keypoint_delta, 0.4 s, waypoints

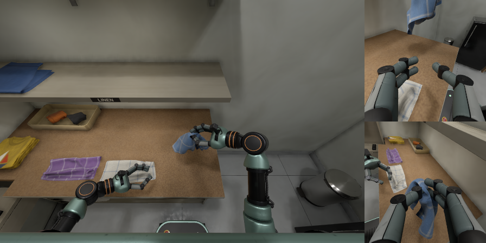R 50 482 333, -78 44 45, 38 -23 89, 0, tips 0 -4 146, 12 6 147, -12 7 148. L -165 658 229, 83 34 44, 47 0 -88, 28, tips 0 23 145, 12 -22 146, -12 -22 146. Base. Head 0 50. Camera 1593, 0 77 64, 100 0 0

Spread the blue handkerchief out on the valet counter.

R501500499500500501500499501t500527483i500479489m500476487 L501500500501499496497499504t500500500i500500500m500500500 B470497500
